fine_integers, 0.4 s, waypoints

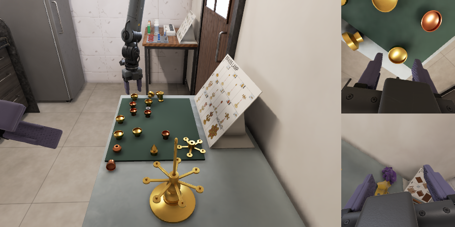R 398 -170 430, 89 42 -17, 38 -48 79, 94. L -43 520 65, 0 -1 -100, -43 -90 0, 58. Base. Camera 651 -263 597, -42 72 -55, 85 52 3
39799,-16973,42968,16953,13917,17895,9400,-4302,51980,6486,30599,-6912,72,5836,0,0,0

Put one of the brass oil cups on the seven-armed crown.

39791,-16974,42981,16924,13908,17924,9400,-3930,51842,3579,30604,-6948,43,5836,-2,25,-2
